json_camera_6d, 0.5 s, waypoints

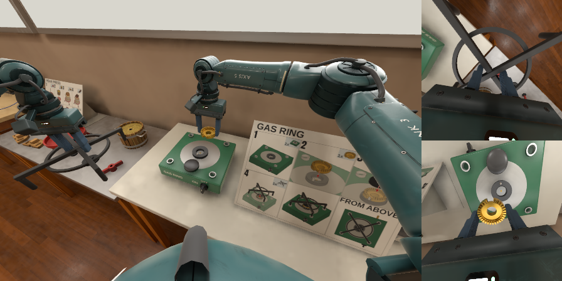R -8 -37 524, 0 77 64, -94 -22 26, 58. L -404 24 428, 1 76 65, -99 10 -11, 36. Base. Head -5 40. Camera 499, 0 -77 -64
{"right": {"position": [-0.008, -0.037, 0.524], "rotation": [-0.338, 0.605, -0.721, -0.941, -0.215, 0.260], "gripper": 0.058}, "left": {"position": [-0.404, 0.024, 0.428], "rotation": [0.148, 0.641, -0.753, -0.989, 0.100, -0.109], "gripper": 0.036}, "base": [0.000, 0.000, 0.000], "head": [-0.087, 0.697]}

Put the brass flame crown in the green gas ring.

{"right": {"position": [-0.045, 0.018, 0.571], "rotation": [-0.231, 0.628, -0.743, -0.973, -0.153, 0.173], "gripper": 0.048}, "left": {"position": [-0.403, 0.022, 0.425], "rotation": [0.148, 0.642, -0.752, -0.989, 0.100, -0.109], "gripper": 0.001}, "base": [0.000, 0.000, 0.000], "head": [-0.086, 0.694]}
